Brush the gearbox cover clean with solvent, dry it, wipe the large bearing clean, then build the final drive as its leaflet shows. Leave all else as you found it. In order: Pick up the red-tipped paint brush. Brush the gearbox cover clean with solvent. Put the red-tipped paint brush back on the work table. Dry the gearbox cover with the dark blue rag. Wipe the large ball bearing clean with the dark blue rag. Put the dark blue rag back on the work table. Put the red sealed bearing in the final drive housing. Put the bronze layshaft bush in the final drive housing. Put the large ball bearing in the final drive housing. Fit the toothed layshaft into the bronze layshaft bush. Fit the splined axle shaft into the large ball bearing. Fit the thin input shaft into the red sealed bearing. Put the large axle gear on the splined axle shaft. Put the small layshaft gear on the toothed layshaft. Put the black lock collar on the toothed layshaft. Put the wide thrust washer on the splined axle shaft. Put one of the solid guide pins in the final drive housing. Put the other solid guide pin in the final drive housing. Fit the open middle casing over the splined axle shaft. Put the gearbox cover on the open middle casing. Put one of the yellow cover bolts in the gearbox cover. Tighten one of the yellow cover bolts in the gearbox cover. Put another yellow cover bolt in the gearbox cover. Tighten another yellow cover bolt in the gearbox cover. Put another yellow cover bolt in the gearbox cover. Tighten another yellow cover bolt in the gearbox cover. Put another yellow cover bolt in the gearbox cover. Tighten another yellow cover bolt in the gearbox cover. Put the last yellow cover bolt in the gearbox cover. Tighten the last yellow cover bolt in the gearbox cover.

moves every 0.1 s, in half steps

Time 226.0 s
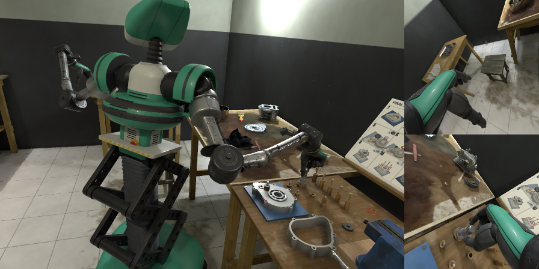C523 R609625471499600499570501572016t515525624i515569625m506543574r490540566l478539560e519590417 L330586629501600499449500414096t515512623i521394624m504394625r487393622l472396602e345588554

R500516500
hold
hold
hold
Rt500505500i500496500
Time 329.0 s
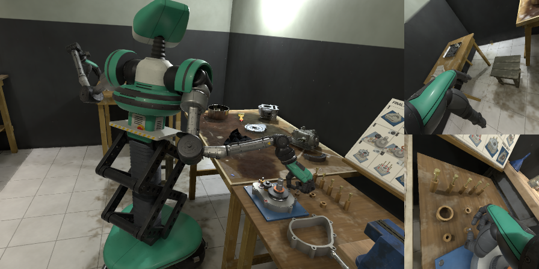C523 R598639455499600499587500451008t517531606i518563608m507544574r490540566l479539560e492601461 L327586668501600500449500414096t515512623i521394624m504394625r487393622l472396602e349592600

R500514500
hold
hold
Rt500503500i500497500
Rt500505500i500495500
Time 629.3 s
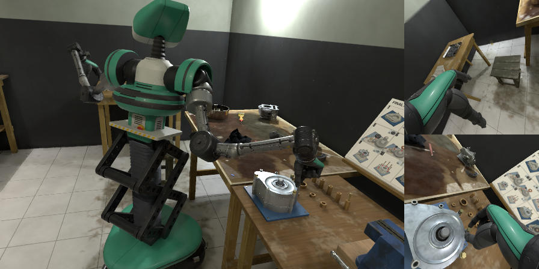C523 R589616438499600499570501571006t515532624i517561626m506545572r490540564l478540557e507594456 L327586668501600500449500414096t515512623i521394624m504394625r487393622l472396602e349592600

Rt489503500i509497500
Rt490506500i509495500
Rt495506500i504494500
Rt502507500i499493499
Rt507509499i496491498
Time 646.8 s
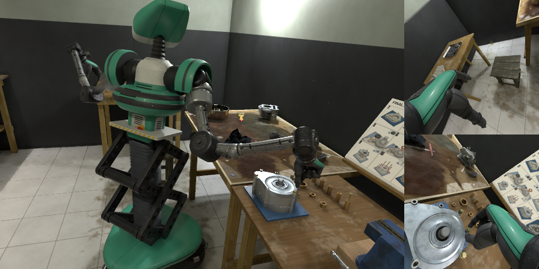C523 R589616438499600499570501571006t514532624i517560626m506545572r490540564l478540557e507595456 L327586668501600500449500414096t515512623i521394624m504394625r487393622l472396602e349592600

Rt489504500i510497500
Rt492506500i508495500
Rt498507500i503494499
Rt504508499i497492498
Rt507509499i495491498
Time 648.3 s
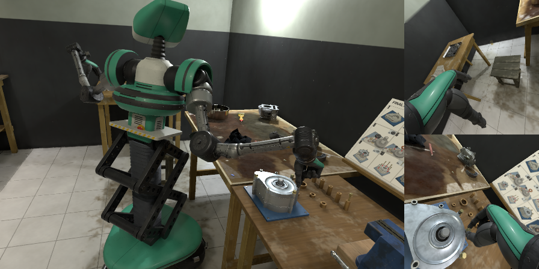C523 R589616438499600499570501571000t514537624i516557626m506545572r490540564l478540557e507595456 L327586668501600500449500414096t515512623i521394624m504394625r487393622l472396602e349592600

Rt502496500i499503500
Rt501495500i499504500
Rt499496500i502503500
Rt494499500i506500500
Rt490503500i509497500
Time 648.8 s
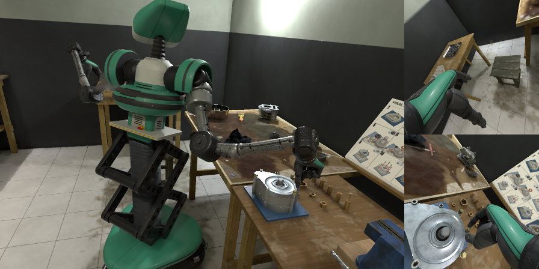C523 R589616438499600499570501571006t512532624i520561626m506545572r490540564l478540557e507595456 L327586668501600500449500414096t515512623i521394624m504394625r487393622l472396602e349592600

Rt490506500i509495500
Rt495506499i505494499
Rt501507499i499493498
Rt506508499i495491498
Rt507508499i495492498
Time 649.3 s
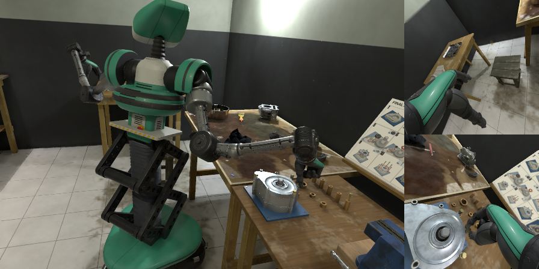C523 R589616438499600499570501571000t507541623i524553626m506545572r490540564l478540557e507595456 L327586668501600500449500414096t515512623i521394624m504394625r487393622l472396602e349592600

Rt507504500i497495499
Ri498495498
Rt507504499i497495498
Rt508505498
Ri497494497
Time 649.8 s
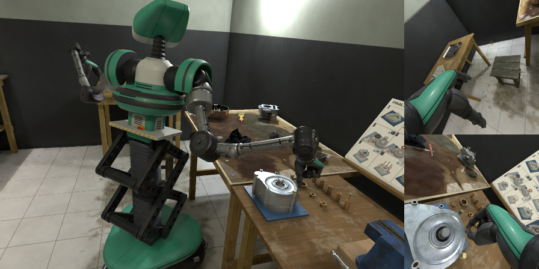C523 R589616438499600499570501571000t510538624i520556626m506545572r490540564l478540557e507595456 L327586668501600500449500414096t515512623i521394624m504394625r487393622l472396602e349592600

Rt508506498i497493497
hold
Rt507507497
hold
Rt503497500i499502500
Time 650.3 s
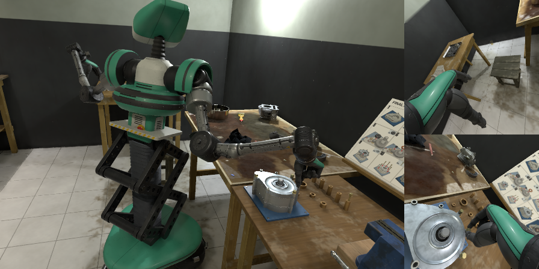C523 R589616438499600499570501571000t515537624i517557626m506545572r490540564l478540557e507595456 L327586668501600500449500414096t515512623i521394624m504394625r487393622l472396602e349592600

Rt502495500i499504500
Rt500495500
Rt495498500i504502500
Rt490501500i508499500
Rt489505500i510496500
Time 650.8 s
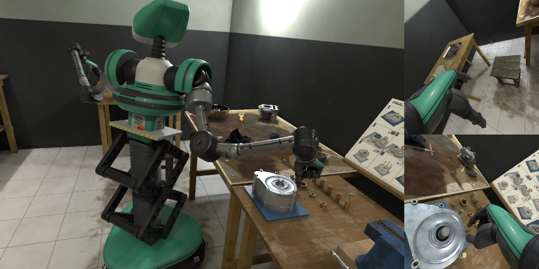C523 R589616438499600499570501571005t509533624i522560626m506545572r490540564l478540557e507595456 L327586668501600500449500414096t515512623i521394624m504394625r487393622l472396602e349592600

Rt493506500i506494500
R500500500t499507500i501493499
Rt505508499i496492498
Rt507508499i495491498
R500500500t507504499i496494498
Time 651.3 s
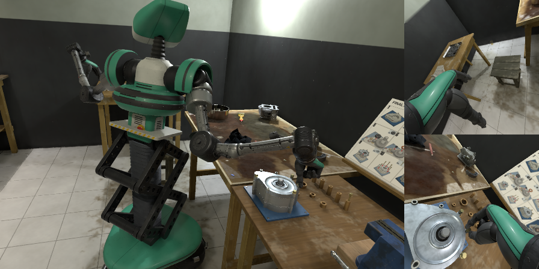C523 R589616438499600499570501571000t507541624i523554626m506545572r490540564l478540557e507595456 L327586668501600500449500414096t515512623i521394624m504394625r487393622l472396602e349592600

Ri498495498
Rt507504499i498495498
Rt507505498i497495497
Rt508505498i497494497
Ri497493497
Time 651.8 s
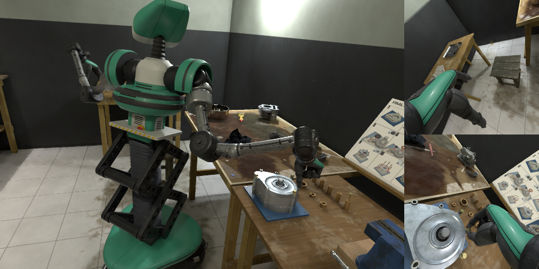C523 R589616438499600499570501571000t511538624i520556626m506545572r490540564l478540557e507595456 L327586668501600500449500414096t515512623i521394624m504394625r487393622l472396602e349592600

Rt507506498i497492498
Rt507507497
hold
Rt503499500i500500499
Rt501496500i499503499
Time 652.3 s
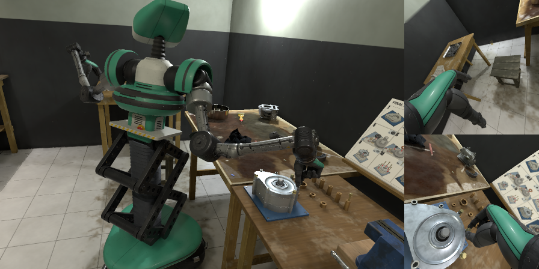C523 R589616438499600499570501571001t515536624i516558626m506545572r490540564l478540557e507595456 L327586668501600500449500414096t515512623i521394624m504394625r487393622l472396602e349592600

Rt501495500i500504499
Rt497496500i502503500
Rt493500500i507500500
Rt489504500i509497500
Rt490506500i508495500
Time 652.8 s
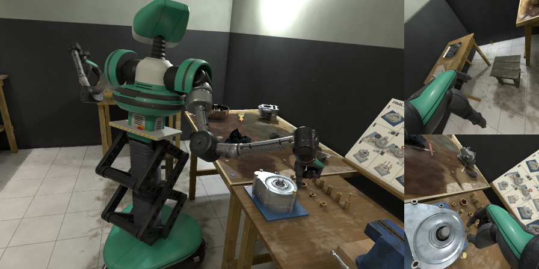C523 R589616438499600499570501571003t507534624i524559626m506545572r490540564l478540557e507595456 L327586668501600500449500414096t515512623i521394624m504394625r487393622l472396602e349592600

Rt496506500i503494500
Rt503507500i498492499
Rt508509499i496491498
Rt508505499i496494498
hold
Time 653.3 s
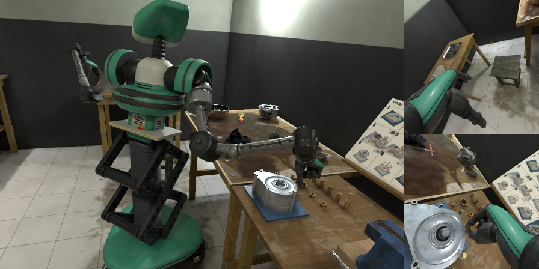C523 R589616438499600499570501571000t508540624i523554626m506545572r490540564l478540557e507595456 L327586668501600500449500414096t515512623i521394624m504394625r487393622l472396602e349592600

Rt507504499
Ri498494498
Rt507505498i497494497
Rt507505498i496494497
Rt508506498
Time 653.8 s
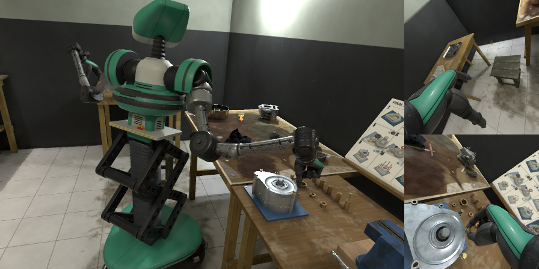C523 R589616438499600499570501571000t511538624i519557626m506545572r490540564l478540557e507595456 L327586668501600500449500414096t515512623i521394624m504394625r487393622l472396602e349592600

Ri498492497
Rt507508497
Rt503499500i498500500
Rt503497500i499502500
Rt502495500i499504500
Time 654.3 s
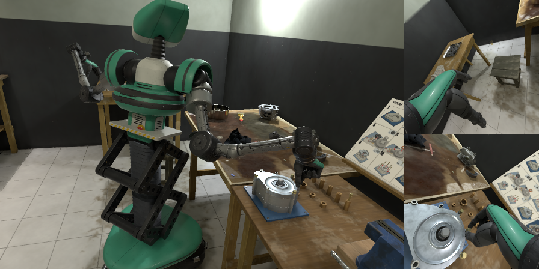C523 R589616438499600499570501571002t516535624i516559626m506545572r490540564l478540557e507595456 L327586668501600500449500414096t515512623i521394624m504394625r487393622l472396602e349592600

Rt499496499i501503499
Rt494498500i505501500
Rt490502500i509498500
Rt489505500i509495500
Rt494506500i505494500
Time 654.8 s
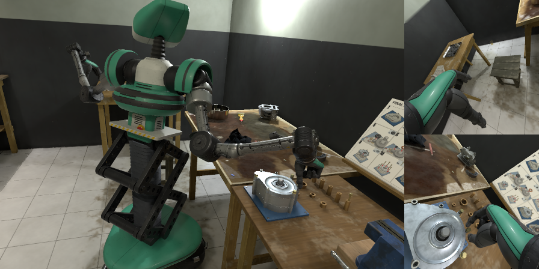C523 R589616438499600499570501571001t505535624i526558626m506545572r490540564l478540557e507595456 L327586668501600500449500414096t515512623i521394624m504394625r487393622l472396602e349592600

Rt501507499i500493499
Rt506509499i496492498
R500500500t508508499i496492498
Rt507504500i497495499
Ri497495498
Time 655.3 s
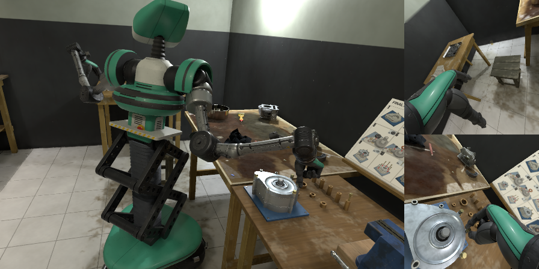C523 R589616438499600499570501571000t508540624i523554626m506545572r490540564l478540557e507595456 L327586668501600500449500414096t515512623i521394624m504394625r487393622l472396602e349592600

Rt507504499
Rt507504498i497494497
Rt508505497i497494497
Ri497493497
Rt507507498i497493498
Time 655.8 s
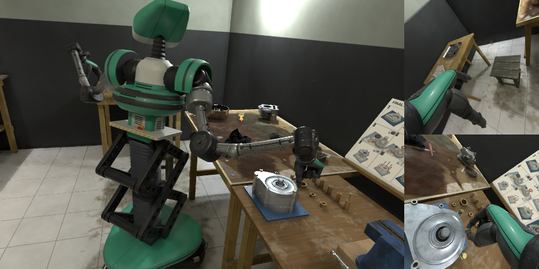C523 R589616438499600499570501571000t512537624i519557626m506545572r490540564l478540557e507595456 L327586668501600500449500414096t515512623i521394624m504394625r487393622l472396602e349592600

Rt507507498
hold
Rt503498500i499501499
Rt501495500i499504499
Rt500495500
